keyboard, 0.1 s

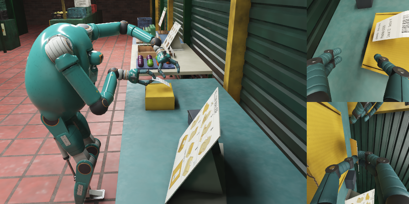R -7 476 1556, 99 14 3, 14 -99 0, 0, tips 0 -7 145, 12 6 146, -12 7 146. L 106 478 1665, 39 71 -59, -92 30 -26, 79, tips 0 49 145, 12 -47 146, -12 -48 147. Base. Camera 1410, 0 37 93, 100 1 0

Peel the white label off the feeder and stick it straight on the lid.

-
